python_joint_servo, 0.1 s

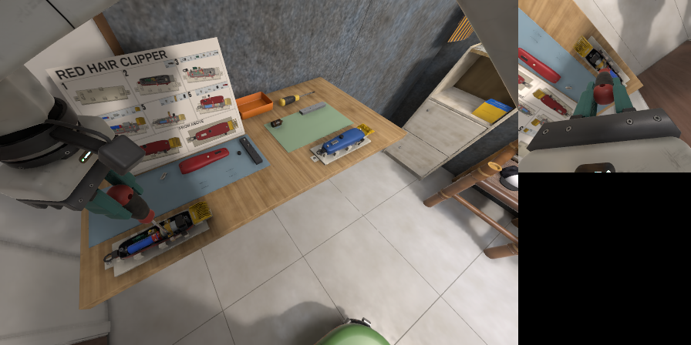R joints 15 117 -94 119 111 -72 41, 710 287 1061, 2 3 -100, -86 51 0, 31. Torso joints 393. Base. Head -28 54. Camera 506 161 1304, 51 -27 -81, -47 -88 0
arm.servo_j([0.268, 2.045, -1.644, 2.074, 1.940, -1.265, 0.708])
arm.gripper.move(0.031)
torso.move(0.393)
base.move(0.000, 0.000, 0.000)
head.move(-0.488, 0.950)

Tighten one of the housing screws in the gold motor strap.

arm.servo_j([0.262, 2.022, -1.633, 2.078, 1.913, -1.296, 1.210])
arm.gripper.move(0.021)
